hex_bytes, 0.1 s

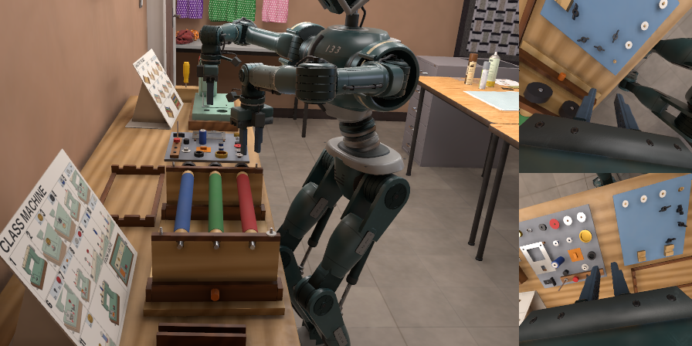R -141 419 1699, 0 100 -1, 8 -1 -100, 21. L 1 476 1385, 1 100 0, 86 -1 52, 34. Base. Camera 651, 2 37 93, 100 -5 0

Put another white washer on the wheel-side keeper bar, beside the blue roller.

800800800800800800CFB8F185B8898037FD8AAB10800800800
